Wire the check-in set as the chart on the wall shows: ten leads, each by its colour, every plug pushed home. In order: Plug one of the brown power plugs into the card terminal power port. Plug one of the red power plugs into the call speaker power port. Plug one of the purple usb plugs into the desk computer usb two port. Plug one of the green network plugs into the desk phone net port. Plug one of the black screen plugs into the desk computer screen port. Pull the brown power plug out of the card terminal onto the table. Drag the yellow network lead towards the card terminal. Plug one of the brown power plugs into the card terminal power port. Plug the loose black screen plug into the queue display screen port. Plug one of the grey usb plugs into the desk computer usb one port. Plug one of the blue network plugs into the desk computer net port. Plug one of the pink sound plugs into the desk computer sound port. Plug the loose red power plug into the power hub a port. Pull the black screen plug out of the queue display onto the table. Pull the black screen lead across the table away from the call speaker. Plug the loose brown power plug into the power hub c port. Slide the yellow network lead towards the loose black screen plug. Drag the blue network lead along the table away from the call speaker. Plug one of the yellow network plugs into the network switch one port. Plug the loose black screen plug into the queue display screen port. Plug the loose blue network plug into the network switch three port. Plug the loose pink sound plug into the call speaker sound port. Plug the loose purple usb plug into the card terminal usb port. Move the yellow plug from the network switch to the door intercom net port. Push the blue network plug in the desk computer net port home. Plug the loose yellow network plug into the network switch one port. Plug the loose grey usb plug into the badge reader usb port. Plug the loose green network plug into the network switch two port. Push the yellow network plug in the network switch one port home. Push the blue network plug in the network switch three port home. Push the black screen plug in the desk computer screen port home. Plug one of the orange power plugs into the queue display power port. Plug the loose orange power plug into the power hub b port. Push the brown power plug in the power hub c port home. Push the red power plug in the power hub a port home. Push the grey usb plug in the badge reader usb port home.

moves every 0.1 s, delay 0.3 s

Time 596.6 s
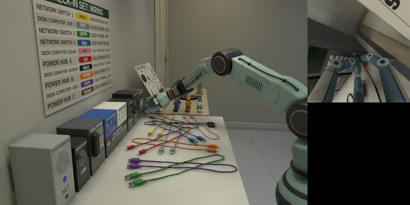C513 R488585586416552514551586492024t500483645i519509646m480510646e575517506

R500500500
R502500500t500496502
R504499499t500495502
R506498499t500496502
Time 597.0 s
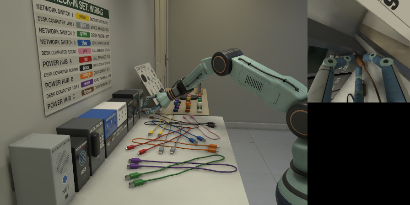C513 R488585586416552514551586492026t500481645i519510646m481511646e575516506

R509496498t500499500
R511493498t500501499
R513489497t500502499
R514486493500499500500t500503499i497499499m502499499
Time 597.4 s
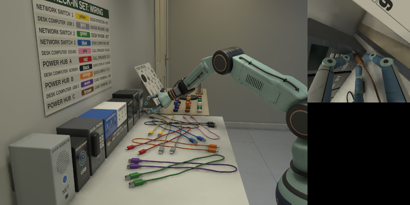C513 R491585585416552514551586492029t500476647i519510646m481511646e577514505

R515483484500497499500t500507498i492496497m507496497
R513484472500493499500t500502499i497499499m502499499
R508487459500489499500t500505498i493496497m507496497
R503489448500487498500t500497501i504502502m497502502
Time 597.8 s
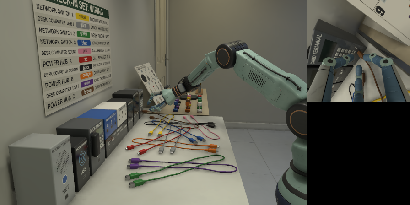C513 R497579581415552513551586493023t500480646i516509645m483510645e580506502

R500490441500486498500t500497502
R498492437500486498500
R496495436499486498500m498501501
R494497436499486499500
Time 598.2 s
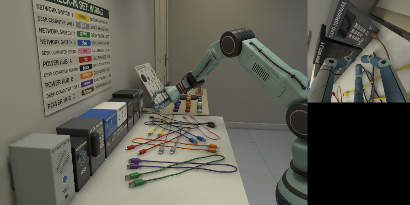C513 R499573560415553499553585502022t500480646i516509646m484509646e581494492

R493498437500486499500
R492499437500486498500
R491500436499486498500
R491502438499486498500
